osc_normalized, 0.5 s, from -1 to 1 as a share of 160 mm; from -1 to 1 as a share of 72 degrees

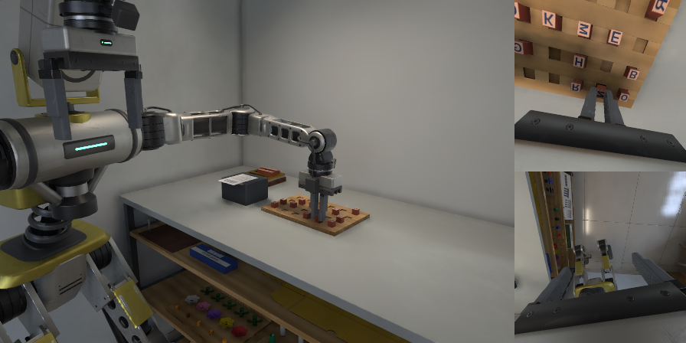R 313 -135 336, 0 0 -100, 0 -100 0, 110. L 466 419 34, 0 0 -100, 95 -32 0, 15. Base. Camera 724 -477 396, -43 87 -25, 89 45 0

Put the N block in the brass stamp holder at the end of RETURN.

[0.000, 0.000, 0.000, 0.000, 0.000, 0.000, -1.00, -0.193, 0.186, 0.373, 0.000, 0.001, -0.099, 1.00, 0.000, 0.000, 0.000]
